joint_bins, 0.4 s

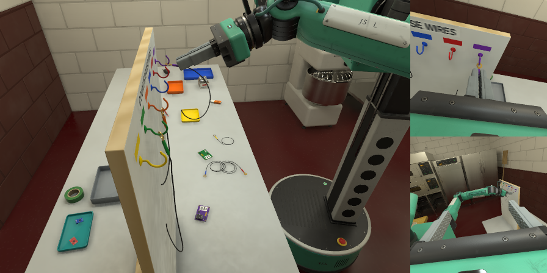R joints 80 29 -12 123 -69 69 16, 348 -80 836, -1 100 -7, 100 1 -1, 110. L joints 96 91 -86 112 46 -48 -127, 619 588 544, 89 24 -39, 27 -96 1, 3. Torso joints 802. Base. Camera 498 1070 727, 13 -79 -59, -99 -16 -1

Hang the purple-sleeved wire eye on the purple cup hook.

128 128 128 128 128 128 128 255 128 128 128 128 127 129 129 38 128 128 128 128
